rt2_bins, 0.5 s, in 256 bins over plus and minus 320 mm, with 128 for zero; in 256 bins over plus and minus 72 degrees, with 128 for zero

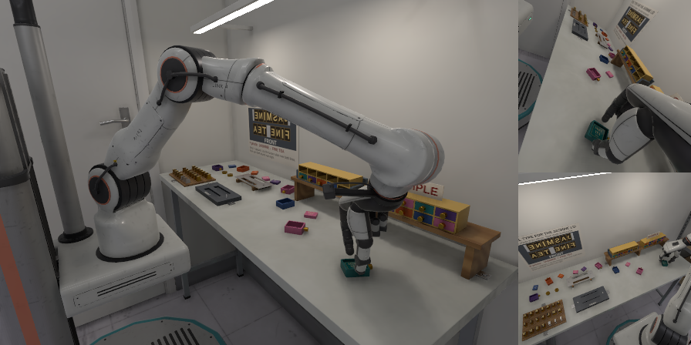R 445 -433 40, 2 1 -100, 55 83 2, 27, tips 21 32 177, 21 99 179, 9 61 94, -14 57 84, -31 59 76. Base. Camera -42 -792 405, 53 80 -28, 82 -57 -4

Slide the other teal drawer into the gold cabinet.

0 130 126 128 131 134 128 198 128 129 128 128 128 128 128 128 132 128 128 130 128 127 130 128 128 128
